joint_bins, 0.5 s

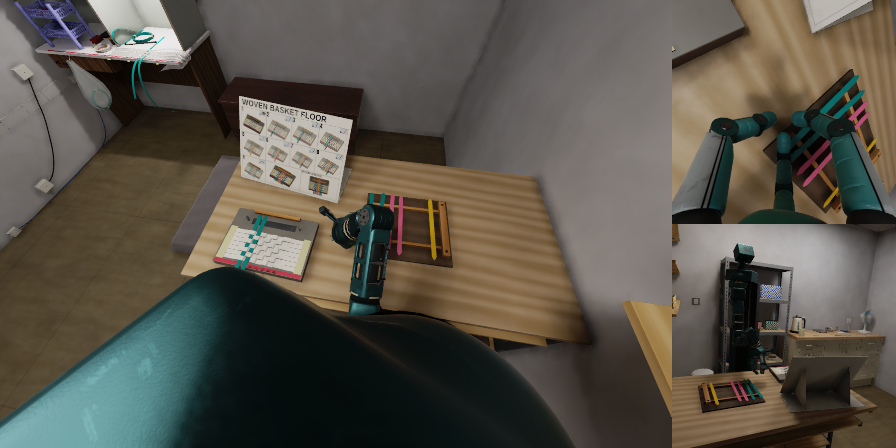R joints -35 11 109 36 -108 67, 397 295 75, 41 28 -87, 84 -48 25, 22, tips 0 -19 152, 17 10 153, -17 10 153. Torso joints 705. Base. Head 44 58. Camera 79 48 766, 38 37 -85, 70 -71 0

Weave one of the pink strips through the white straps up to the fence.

184 163 71 135 115 70 39 128 128 128 128 128 128 128 128 128 128 128 128 128 128 128
